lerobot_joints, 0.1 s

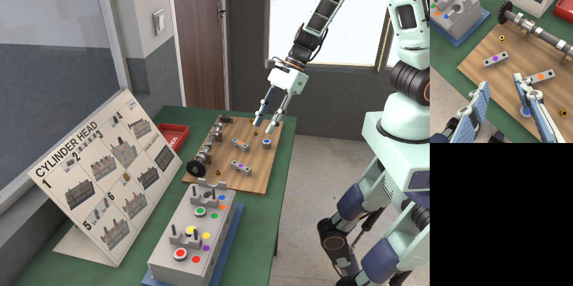R joints -13 21 -58 138 75 52 41, 397 -120 145, 46 29 -84, 57 -82 4, 44. Torso joints 396. Base. Camera 532 778 688, 2 -83 -56, -100 1 -6
{"j1.pos": -13.0, "j2.pos": 20.9, "j3.pos": -58.4, "j4.pos": 138.4, "j5.pos": 75.0, "j6.pos": 51.7, "j7.pos": 41.1, "grip.pos": 32, "t1.pos": 396.0, "forward.pos": 0.0, "left.pos": 0.0, "turn_left.pos": 0.0}

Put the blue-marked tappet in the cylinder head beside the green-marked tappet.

{"j1.pos": -1.2, "j2.pos": 26.8, "j3.pos": -56.9, "j4.pos": 138.9, "j5.pos": 79.4, "j6.pos": 58.3, "j7.pos": 32.6, "grip.pos": 32, "t1.pos": 396.0, "forward.pos": -0.1, "left.pos": 0.0, "turn_left.pos": 0.0}
